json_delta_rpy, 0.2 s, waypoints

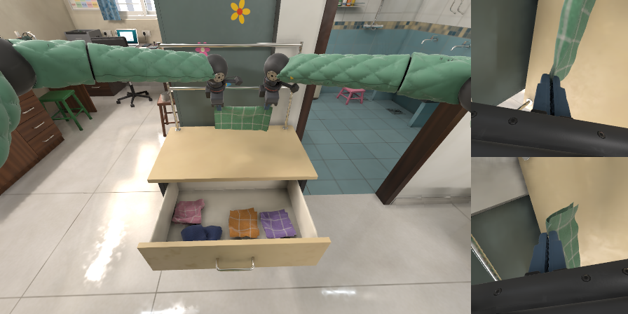R 938 -135 999, 47 2 -88, -88 -2 -47, 2. L 930 72 998, 47 1 -88, -88 -3 -47, 2. Base. Head 0 39. Camera 151 0 1362, 77 0 -64, 0 -100 0

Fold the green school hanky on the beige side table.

{"right": {"position": {"x": -1.0, "y": 11.9, "z": -25.8}, "rotation": {"roll": 0.0, "pitch": 1.4, "yaw": 0.0}, "grip": 0.00}, "left": {"position": {"x": 0.1, "y": 11.3, "z": -24.8}, "rotation": {"roll": 0.0, "pitch": 1.3, "yaw": 0.0}, "grip": 0.04}, "base": {"forward": -0.1, "left": 0.1, "turn_left": 0.0}}
